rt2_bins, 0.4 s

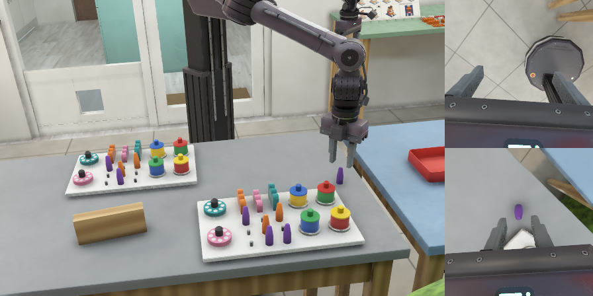R 608 -211 72, 0 -1 -100, 100 9 0, 38. L 282 350 172, 0 0 -100, 0 -100 0, 110. Base. Camera 1132 -1156 686, -63 61 -47, 72 69 -5

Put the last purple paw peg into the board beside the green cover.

0 128 129 96 130 129 126 167 128 128 128 128 128 128 0 128 128 128
